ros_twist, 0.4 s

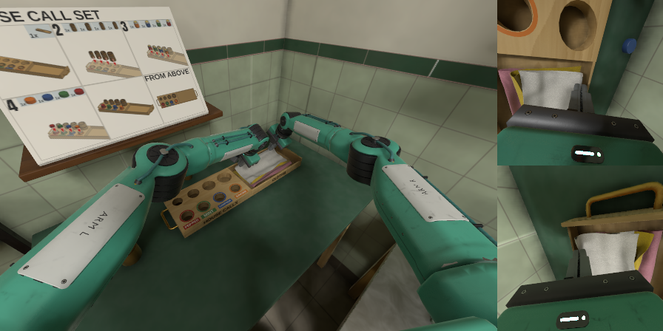R 899 -231 877, 40 25 -88, -75 -46 -47, 2. L 797 -70 876, 39 24 -89, 76 46 46, 2. Base. Head -8 40. Camera 142 -14 1420, 76 -11 -65, -14 -99 0

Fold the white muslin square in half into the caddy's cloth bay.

right_twist: {linear: {x: -0.024, y: -0.015, z: 0.047}, angular: {x: -0.02, y: 0.04, z: 0.00}}
right_gripper: {position: 0.000}
left_twist: {linear: {x: -0.022, y: -0.015, z: 0.047}, angular: {x: -0.02, y: 0.03, z: 0.00}}
left_gripper: {position: 0.000}
cmd_vel: {linear: {x: 0.000, y: 0.000}, angular: {z: 0.000}}
head: {pan: 0.00, tilt: 0.00}
